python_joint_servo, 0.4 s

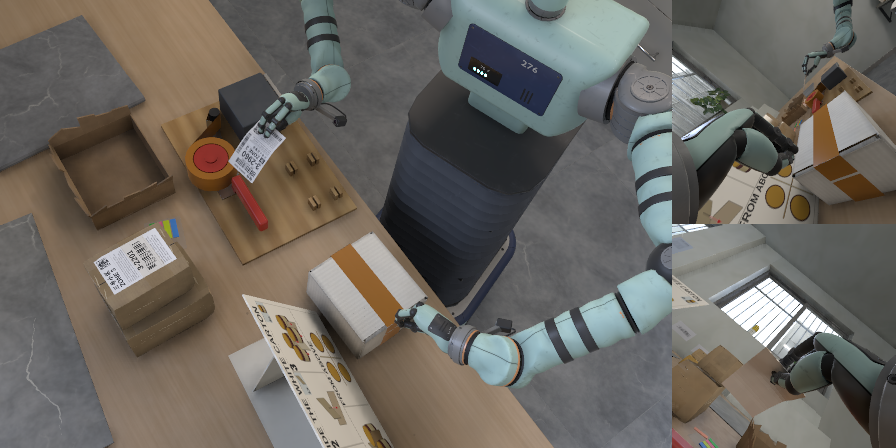R joints -15 64 -29 132 -62 -73 140, 387 -329 181, 92 -9 -38, 38 -5 92, 0, tips 13 35 104, 17 42 104, 2 41 104. L joints 90 56 -107 80 -3 51 53, 535 108 165, 3 -47 -88, -5 88 -47, 0, tips 10 -35 101, 19 -39 104, 4 -42 105. Torso joints 239. Base. Camera 998 182 1282, -42 -23 -88, -60 80 8
right.servo_j([-0.264, 1.124, -0.512, 2.297, -1.082, -1.272, 2.447])
right.gripper.move(0.000)
right.move_thumb(0.013, 0.035, 0.104)
right.move_index(0.017, 0.042, 0.104)
right.move_middle(0.002, 0.041, 0.104)
left.servo_j([1.574, 0.986, -1.876, 1.391, -0.051, 0.896, 0.926])
left.gripper.move(0.000)
left.move_thumb(0.010, -0.035, 0.101)
left.move_index(0.019, -0.039, 0.104)
left.move_middle(0.004, -0.042, 0.105)
torso.move(0.239)
base.move(0.000, 0.000, 0.000)

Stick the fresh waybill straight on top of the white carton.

right.servo_j([-0.032, 1.001, -0.605, 2.221, -1.055, -1.167, 2.291])
right.move_thumb(0.015, 0.064, 0.086)
right.move_index(0.016, 0.026, 0.095)
right.move_middle(0.004, 0.034, 0.100)
left.servo_j([1.574, 0.986, -1.876, 1.391, -0.051, 0.897, 0.925])
left.move_thumb(0.009, -0.035, 0.102)
left.move_index(0.020, -0.041, 0.105)
left.move_middle(0.004, -0.041, 0.104)
